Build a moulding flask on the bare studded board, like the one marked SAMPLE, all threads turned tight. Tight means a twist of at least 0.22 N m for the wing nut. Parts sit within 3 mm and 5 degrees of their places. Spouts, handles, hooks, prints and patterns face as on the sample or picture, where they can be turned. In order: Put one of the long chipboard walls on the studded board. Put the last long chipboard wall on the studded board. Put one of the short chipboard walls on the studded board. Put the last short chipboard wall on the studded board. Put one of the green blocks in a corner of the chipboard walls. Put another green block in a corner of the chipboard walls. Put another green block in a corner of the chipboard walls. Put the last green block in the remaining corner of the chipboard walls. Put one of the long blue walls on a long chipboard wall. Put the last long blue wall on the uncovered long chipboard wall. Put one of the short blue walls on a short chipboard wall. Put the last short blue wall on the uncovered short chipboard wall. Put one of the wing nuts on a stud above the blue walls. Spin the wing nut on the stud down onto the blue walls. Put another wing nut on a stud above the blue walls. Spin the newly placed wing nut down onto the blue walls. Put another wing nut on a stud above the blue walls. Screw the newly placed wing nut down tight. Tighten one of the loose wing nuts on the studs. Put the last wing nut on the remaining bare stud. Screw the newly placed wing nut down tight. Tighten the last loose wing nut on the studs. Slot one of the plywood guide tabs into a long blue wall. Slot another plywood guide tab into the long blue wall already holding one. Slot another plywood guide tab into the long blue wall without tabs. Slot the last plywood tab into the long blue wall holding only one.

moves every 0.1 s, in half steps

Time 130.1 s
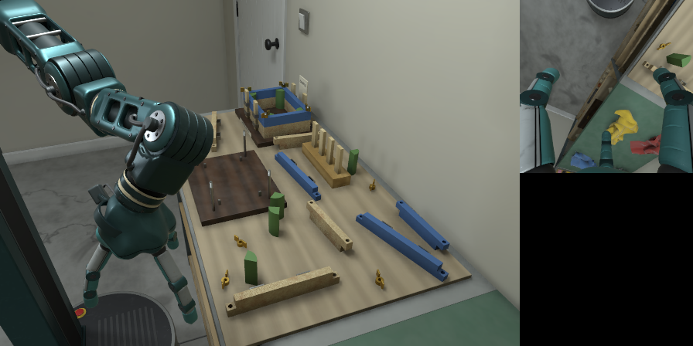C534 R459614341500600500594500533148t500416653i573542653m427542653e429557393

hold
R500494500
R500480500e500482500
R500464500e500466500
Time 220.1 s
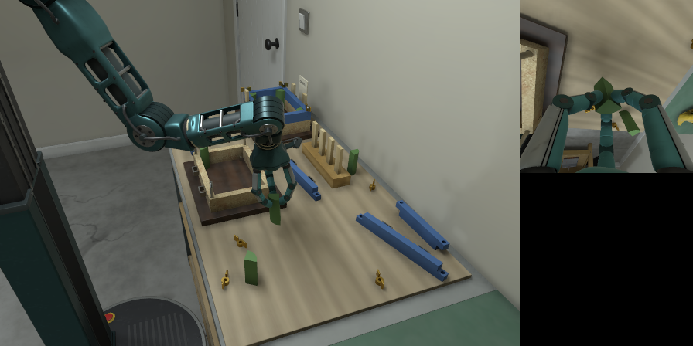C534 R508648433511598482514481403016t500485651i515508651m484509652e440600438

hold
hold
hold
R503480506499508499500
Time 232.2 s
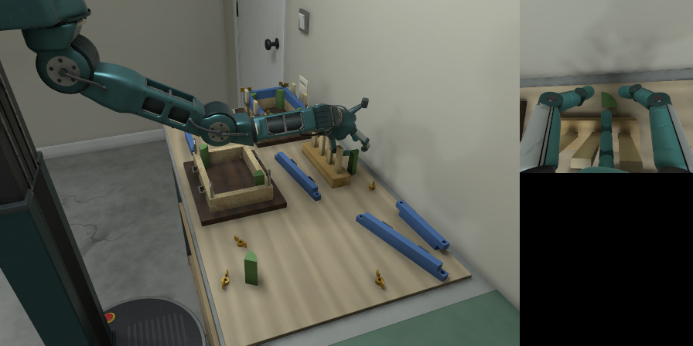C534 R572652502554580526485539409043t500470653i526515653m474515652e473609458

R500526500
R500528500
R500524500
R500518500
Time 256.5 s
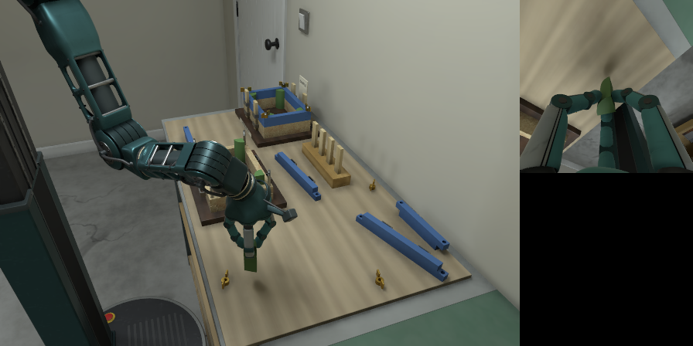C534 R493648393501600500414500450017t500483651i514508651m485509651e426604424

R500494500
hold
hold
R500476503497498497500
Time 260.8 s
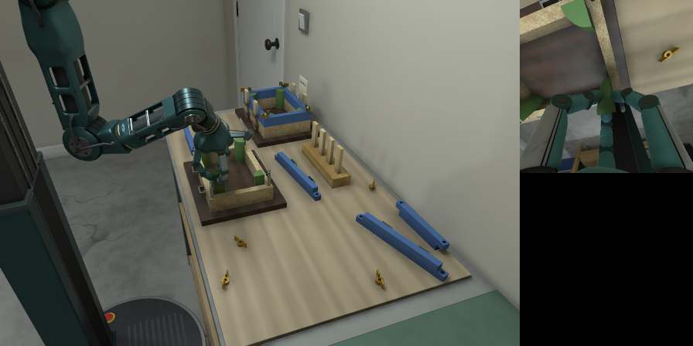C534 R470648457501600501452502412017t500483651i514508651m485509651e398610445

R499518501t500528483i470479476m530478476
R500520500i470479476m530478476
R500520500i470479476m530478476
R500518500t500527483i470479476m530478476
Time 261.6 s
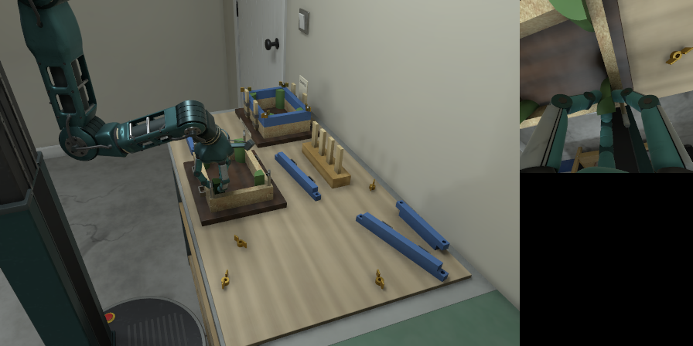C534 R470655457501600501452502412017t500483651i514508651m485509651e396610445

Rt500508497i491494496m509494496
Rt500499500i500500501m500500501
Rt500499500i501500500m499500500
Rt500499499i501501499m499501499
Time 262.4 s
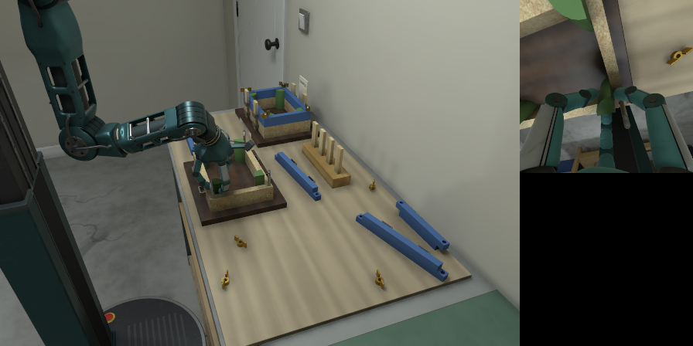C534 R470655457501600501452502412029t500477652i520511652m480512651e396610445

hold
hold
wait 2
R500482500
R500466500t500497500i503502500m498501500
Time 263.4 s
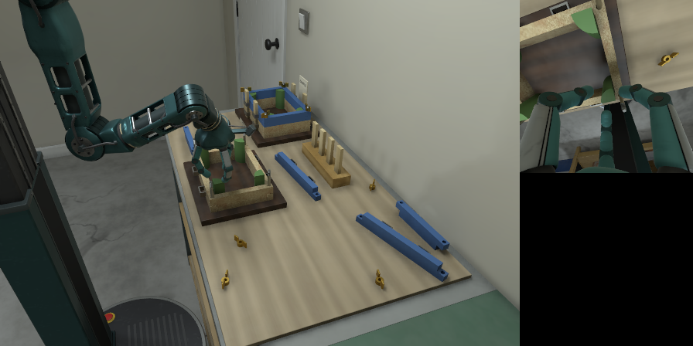C534 R471645458503600502454503411044t500469653i526515652m474515652e401610445

R567480545501486490500
R577494552502484489500
R580506555502484489500
R580514555502486489500
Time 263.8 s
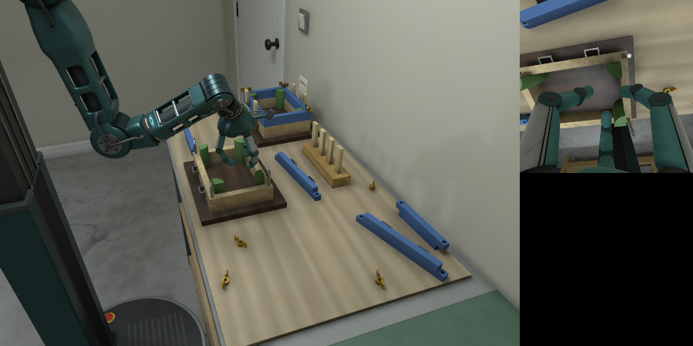C534 R489642470511599504467507406045t500469653i527516653m473515652e415609446

R579518553502488489500
R577522552502488489500
R577528552502486489500
R577532552501486487500
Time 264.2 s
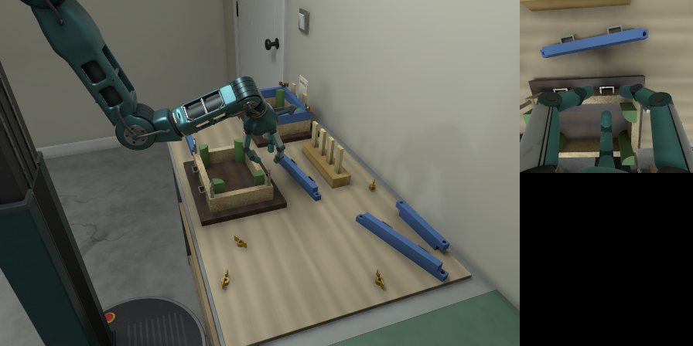C534 R507647482518598506477511403046t500469653i527516653m473515652e429605450

R577536549500486489500
R573538548500486489500
R564540543501488487500
R552542535502490489500
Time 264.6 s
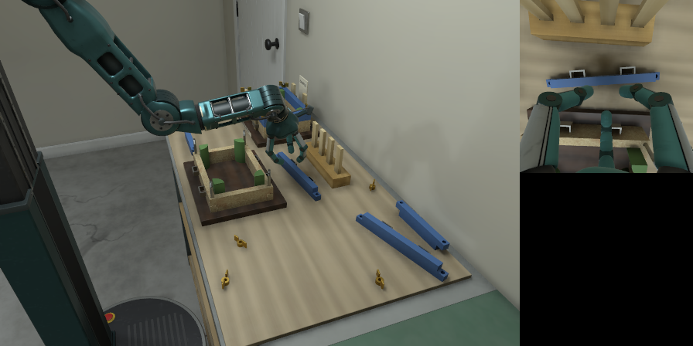C534 R523655493525597508488511401046t500469653i527516653m473515652e442599455

R535538521500490492500
R519530512500492494500
R507516504501496496500
R501506499
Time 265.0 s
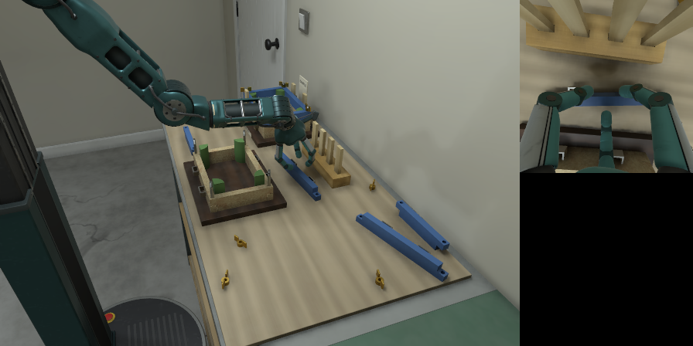C534 R528661496528595509493512401046t500469653i527516653m473515652e448595457

hold
hold
R499506501
R500512503500502500500
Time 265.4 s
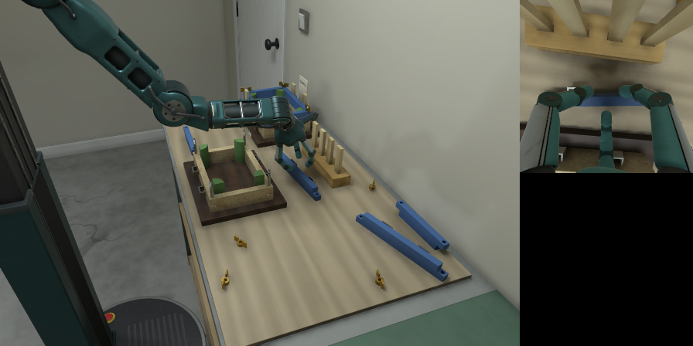C534 R528662496529595510494512401046t500469653i527516653m473515652e448595457

R501520501
R500524500
R500524500
R500524500
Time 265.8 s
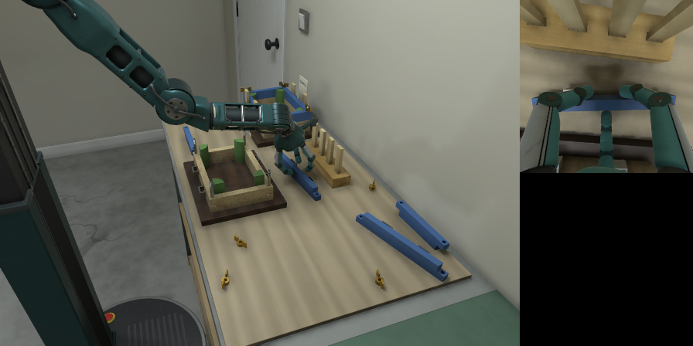C534 R528667496529595510493512401046t500469653i527516653m473515652e449594457

R500520500
R500512500
R500506500
hold
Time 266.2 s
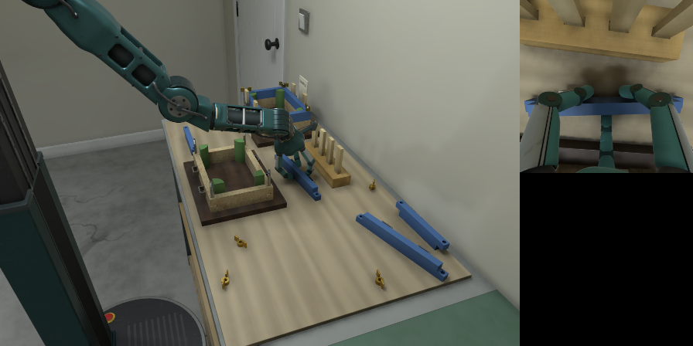C534 R528670496529595510493512401046t500469653i527516653m473515652e451592458

hold
Rt500503500i497499500m502499500
Rt500509500i493496500m507496500
Rt500512500i490494500m510494500
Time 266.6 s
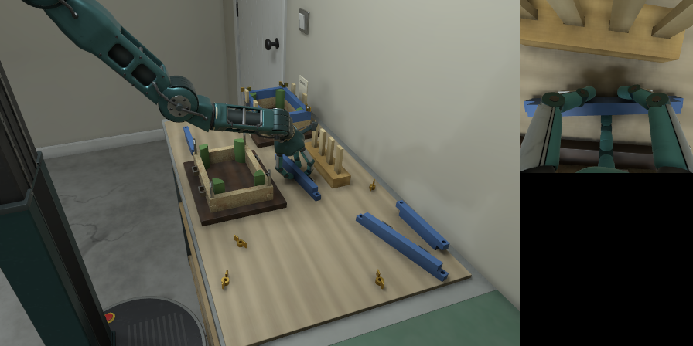C534 R528670496529595510493512401036t500475653i523513653m477513653e451592458

Rt500512500i489494500m510494500
Rt500501499i497498498m503498498
Rt500507495i489494493m512493492
Rt500514491i481489487m522488486
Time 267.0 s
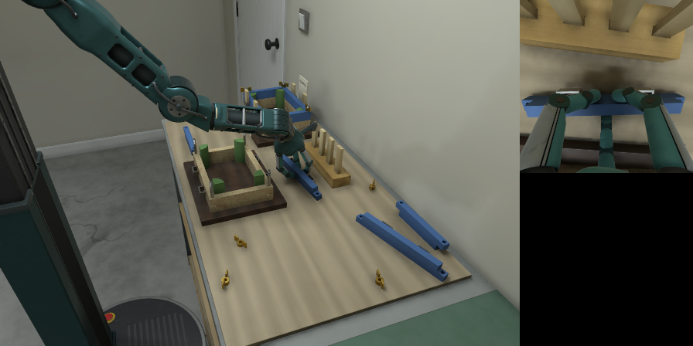C534 R528670496529595510493512401021t500482650i515508650m481511651e451592458

Rt500516491i479488486m524486485
R500496500i483490489
R500492500t500509495
R499488499i486492490
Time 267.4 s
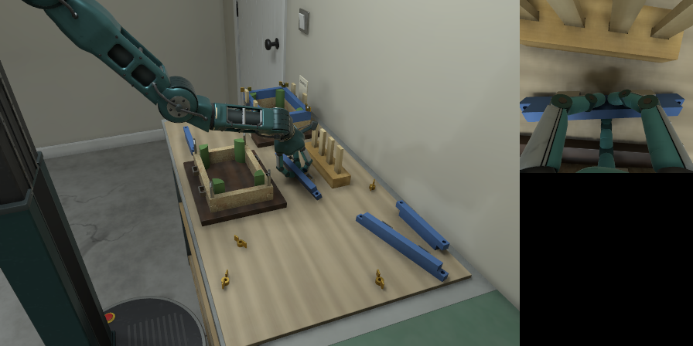C534 R528669496529595510493512401014t500489647i510506648m480512652e451593458

R500478500
R500470500
R499466501t500508495i485491489m526485483
R497466500t500511493i482489486m529483480
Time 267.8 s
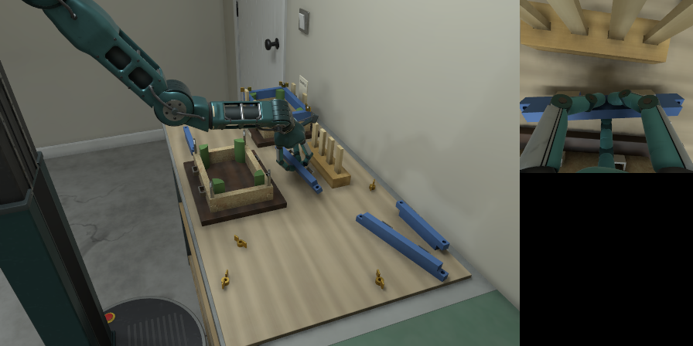C534 R528662496529595510493512401013t500489647i510506647m480512651e448595457

R500468500t500513492i479488483m532481477
R500476500t500513492i479488483m533481476
R500486500
Ri481489484
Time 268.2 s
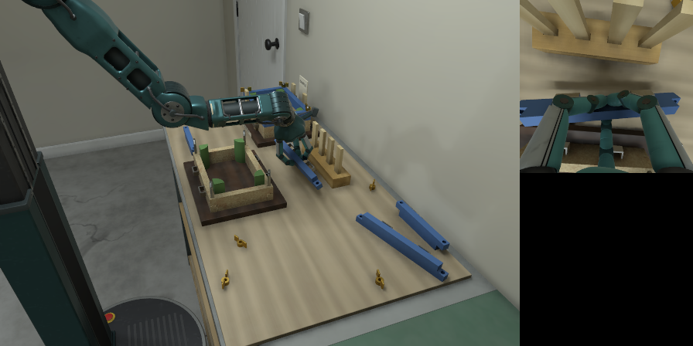C534 R528658496529595510493512401011t500492645i508505646m479512652e447595457

hold
hold
R493478499497502503500
R480456498493504510500
R455442496489504517500
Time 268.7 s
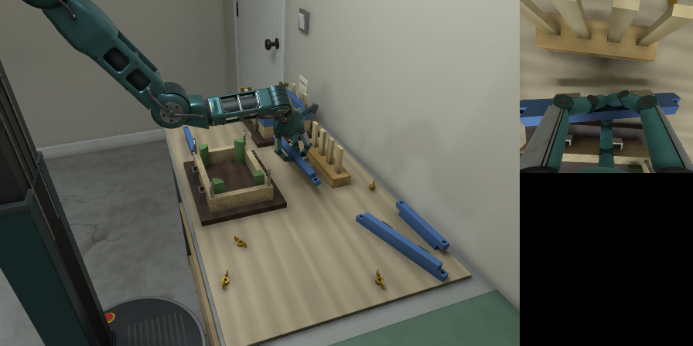C534 R526654496526596507491510401011t500492645i508505646m479512652e446596457

R433438493485506522500
R418442492483508525500t500510494
R412448492481510526500
R415462492481510526500
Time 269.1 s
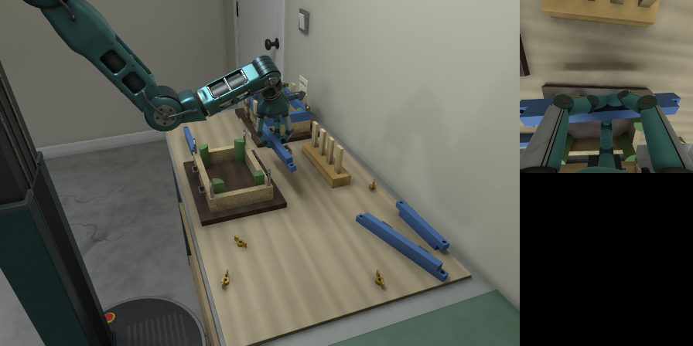C534 R509641494509599495485496401011t500492645i508505646m479512652e441599459

R430476493484508523500
R455496496488506519500
R480512498492504512500
R494512500
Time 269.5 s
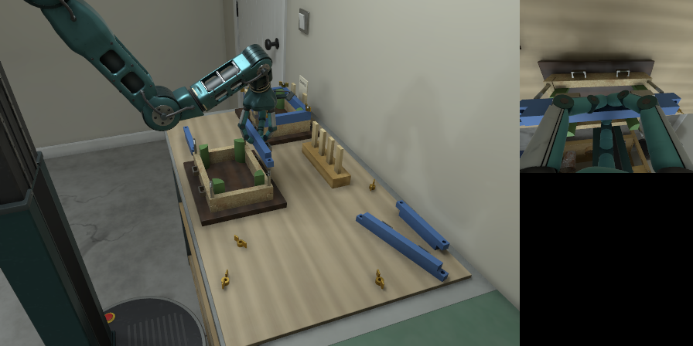C534 R498639493496599486481485403011t500492645i508505646m479512652e439599460

hold
hold
hold
R499502499501498501500
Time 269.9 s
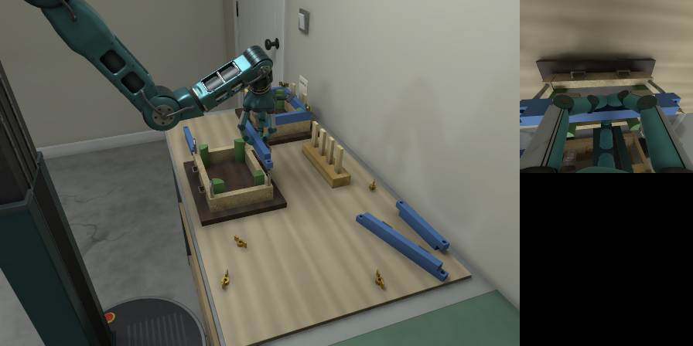C534 R498640493495599485482485403011t500492645i508505646m479512652e439599461

R500506497503498503500
R500510497
R500512500
R501514501500500503500
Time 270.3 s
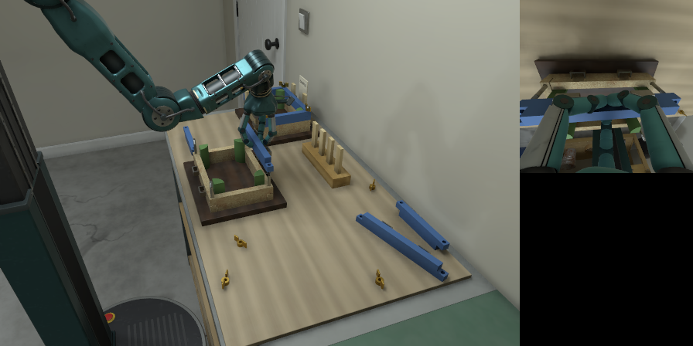C534 R498643493494599486482485403011t500492645i508505646m479512652e439600460

R501516501499500504500
R501516501
R500518500
R500518500
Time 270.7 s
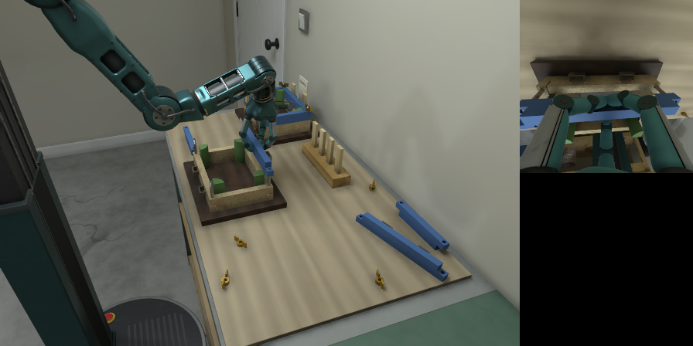C534 R498647493492599486483485403011t500492645i508505646m479512652e439599460

R499516499
R499510499
hold
hold
hold
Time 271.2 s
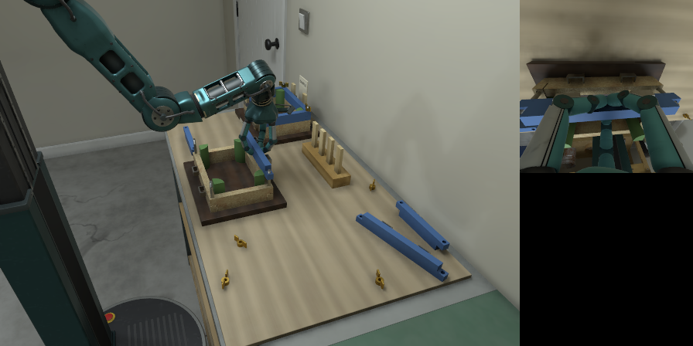C534 R498649493492599486483485403011t500492645i508505646m479512652e439600460

R500510503500500497500
R500520503
R500524500500500497500
R500522500
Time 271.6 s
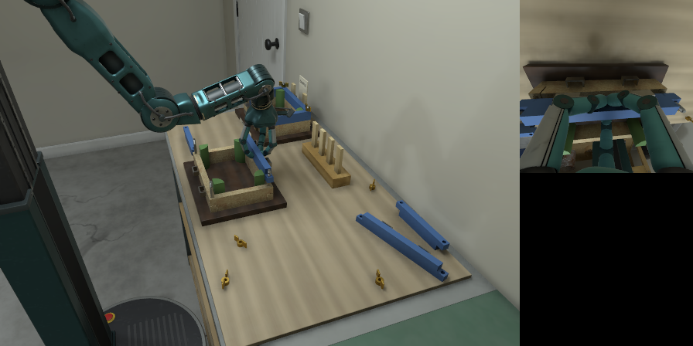C534 R498652493494599486482485403011t500492645i508505646m479512652e438600460

R500518500
R501512501i481489485m533481477
R501506501t500503498i489493492m526485484
Rt500489504i504503501m510494495
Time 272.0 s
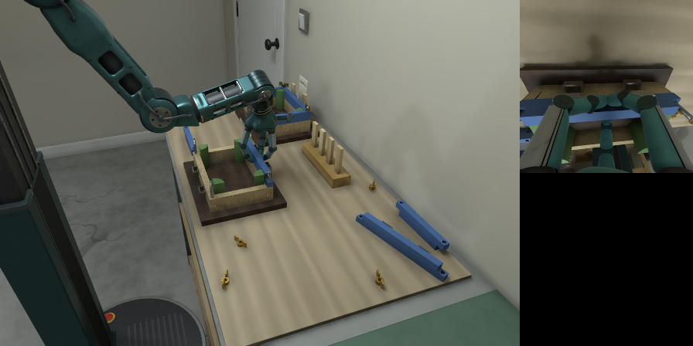C534 R498655493494599486482485403011t500492645i508505646m479512652e437600460

R500500500t500480507i516509506m497501500
Rt500478507i519511506m496502500
Rt500486504i517510505m495503501
Ri507504502m496502501
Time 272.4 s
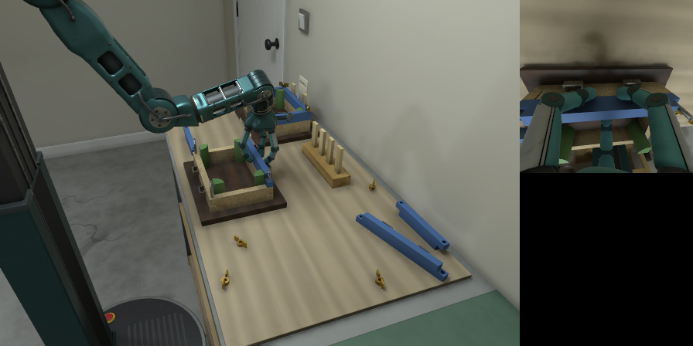C534 R498655493494599486482485403041t500471652i525514652m475514652e437600460

Ri501500501m499501501
Rt500501500i498499500
Rm501499500
hold
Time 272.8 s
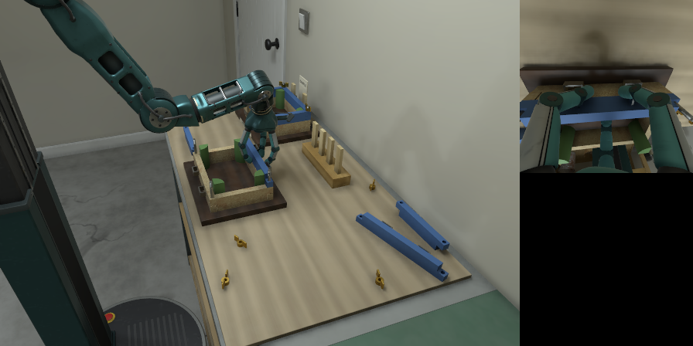C534 R498655493494599486482485403043t500470653i526515653m474515653e437600460

Rt500501500
hold
R500496500t500501500
R500482500
R500466500501498499500t500499500i502501500m498501500
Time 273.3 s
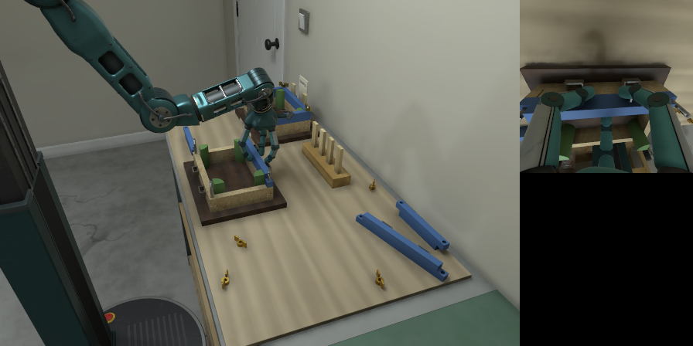C534 R498653493494599486482485403042t500471653i526515653m474515653e437600460

R501460501503492497500t500498500
R504464498505484494500
R515464498508472488500
R525464499511460485500
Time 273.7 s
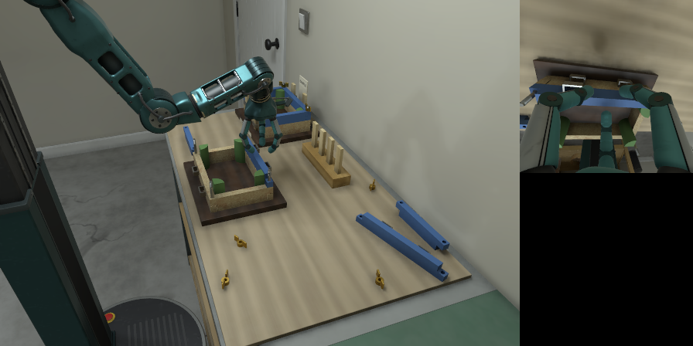C534 R501644493503600491498491400046t500469653i527516653m473516653e438600459

R538466497511452480500
R548468495508450477500
R554470495505450477500
R556472495502450477500
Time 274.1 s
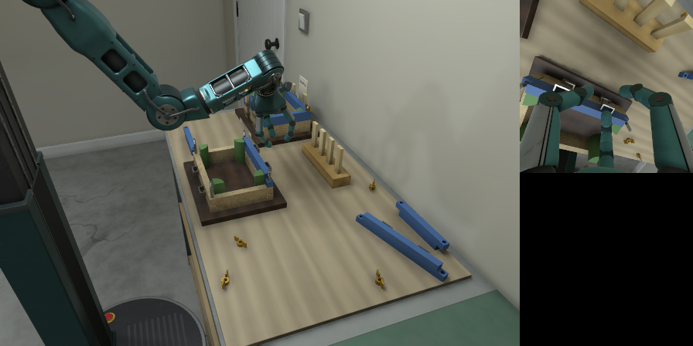C534 R512637492522598501534493406046t500469653i527516653m473516653e443598458

R561474493498450476500
R562474492495450473500
R563476488492450473500
R562478486489450474500
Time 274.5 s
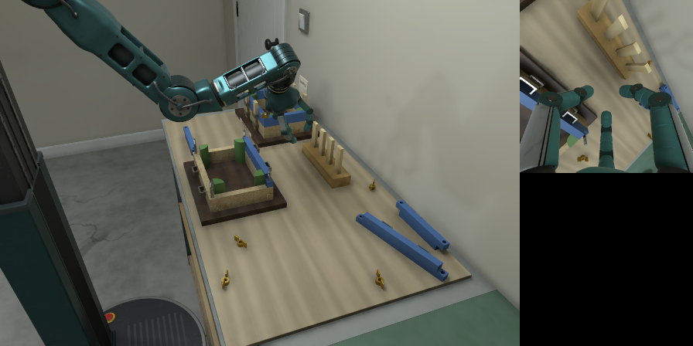C534 R526632490539592508564479426046t500469653i527516653m473516653e452592457

R562478486486452474500
R562478483482452475500
R560478482481452477500
R557478482478454477500
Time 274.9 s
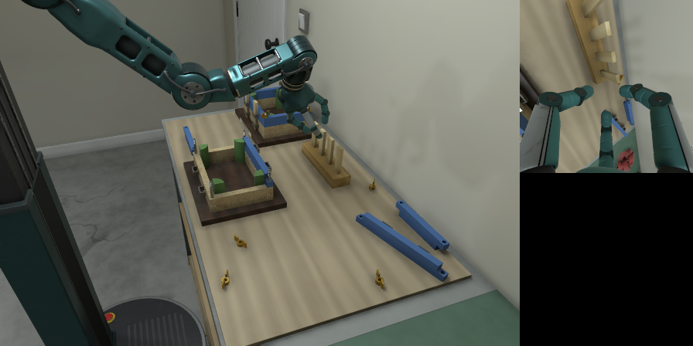C534 R540627486551585513580458457046t500469653i527516653m473516653e460585458

R554480479475454480500
R550480478474454481500
R547480475471454481500
R543482474470456483500
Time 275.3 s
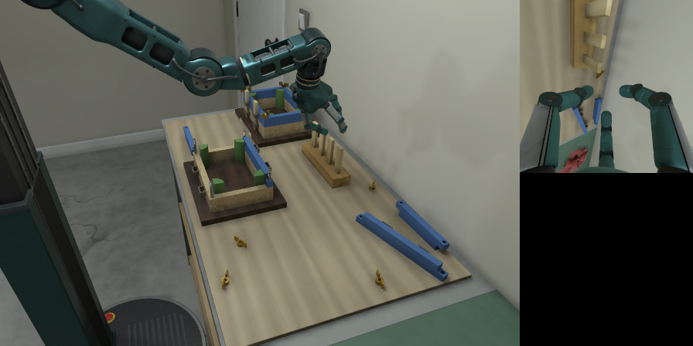C534 R551623481558580515581441497046t500469653i527516653m473516653e467577458

R537482474468456487500
R536482473468454490500
R530482473467454491500
R526484472467454491500
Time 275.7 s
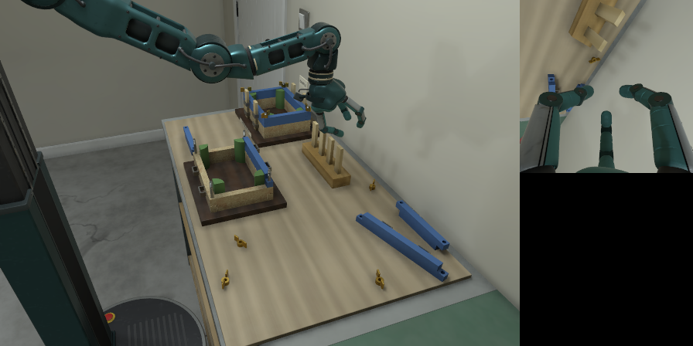C534 R558619475559579516570440539046t500469653i527516653m473516653e472569459

R522486474469454496500
R520484472469454498500
R514486473467454500500
R512488475469454501500
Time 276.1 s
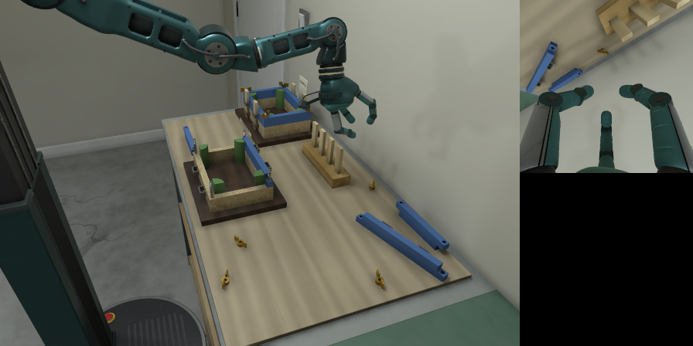C534 R562616469553583517549453573046t500469653i527516653m473516653e475564459

R510488477473452502500
R509490476475450504500
R506492479475450504500
R503492481476450505500
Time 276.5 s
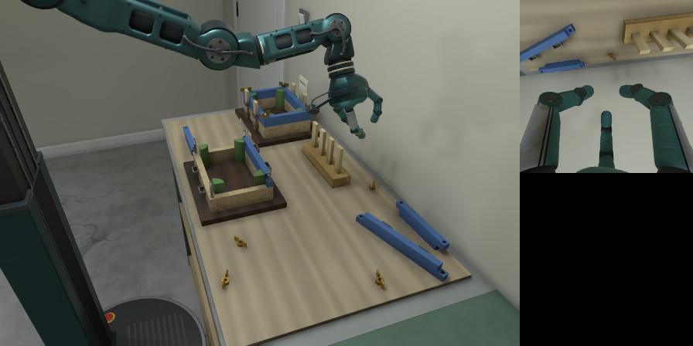C534 R564614464544588519518471594046t500469653i527516653m473516653e476562458

R504494484480454506500
R502498489485458505500
R503502494489466503500
R500504497492476503500
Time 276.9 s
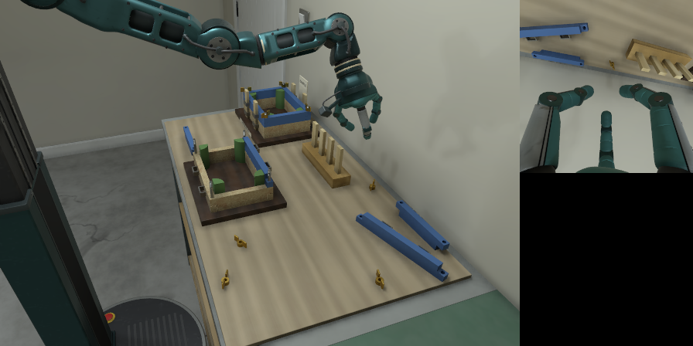C534 R564614461534592521490481598046t500469653i527516653m473516653e477561457

R501500499
R500500500
R500500500500500500500
hold
hold
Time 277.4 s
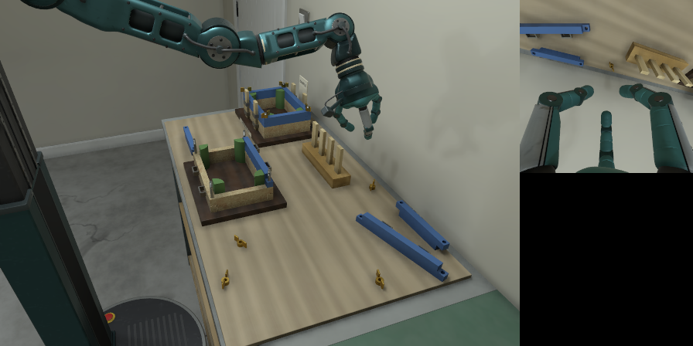C534 R564614461533592521488482598046t500469653i527516653m473516653e477560457

B496500495
B490500485
R497498500 B483500473
R494494495 B476501463
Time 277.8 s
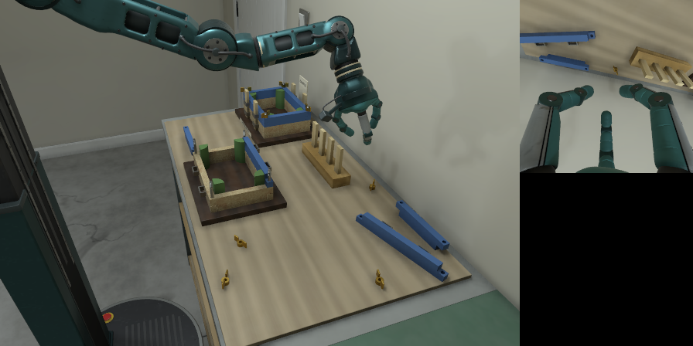C534 R562615453534592519492483598046t500469653i527516653m473516653e474560452

B469501453
B463502445
R496498499 B458502439
B455503433
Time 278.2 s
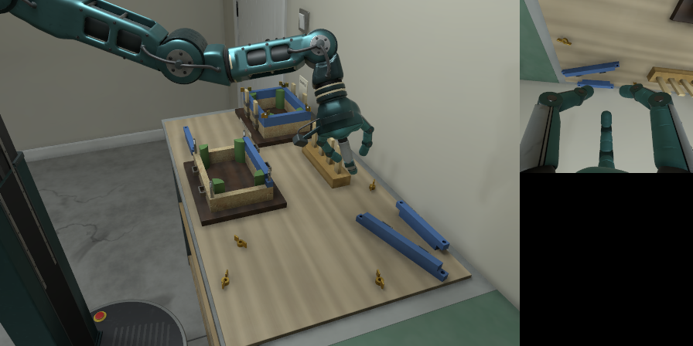C534 R548614424536592514506482598046t500469653i527516653m473516653e460560432

R497498500 B452503428
B449504424
B448504423
B448504423
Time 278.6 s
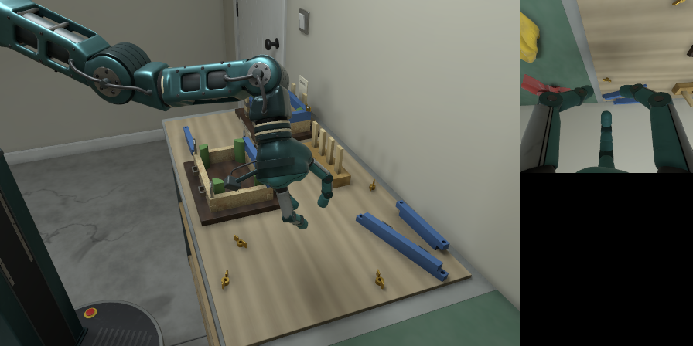C534 R515614377539592505530482594046t500469653i527516653m473516653e434560410

B449504425
B450504427
B453503432
B457503438
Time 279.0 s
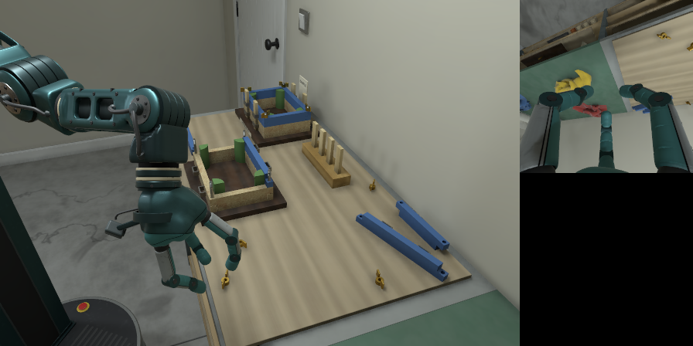C534 R475614344539592496551482584046t500469653i527516653m473516653e405560394

B461502443
R504502501 B467502451
B473502461
B480501470
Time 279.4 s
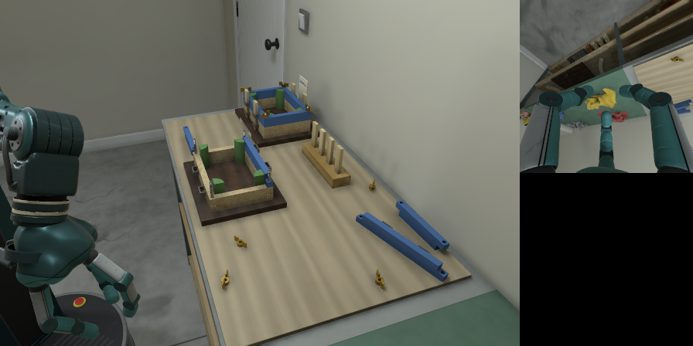C534 R447613328538592490562482576046t500469653i527516653m473516653e383560387

R507502501 B487501482
B494501491
R507504501 B502501497
B513501500
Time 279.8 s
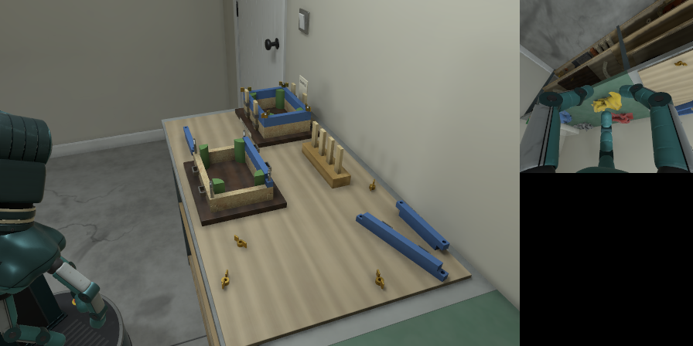C534 R438613325538592489566482573046t500469653i527516653m473516653e378560387

B525501500
B536500498
B545500497
B553500500
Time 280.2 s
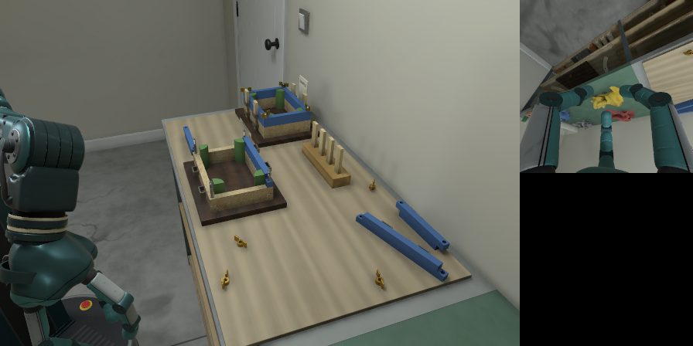C534 R452613319538592489565482574046t500469653i527516653m473516653e392560380

B559500503
B563500504
B564500505
B564500505
